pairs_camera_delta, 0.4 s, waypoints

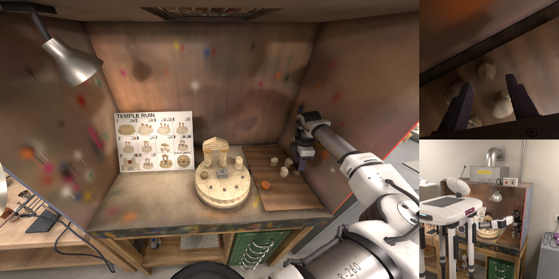R 411 112 643, 19 82 54, -19 57 -80, 44. Base. Head -2 36. Camera 1433, 0 -80 -59

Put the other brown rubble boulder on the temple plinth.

position x=+3 y=+6 z=+7 rotation rx=+0.2 ry=+0.1 rz=-0.2 | base forward=+0 left=+0 turn_left=+0.0
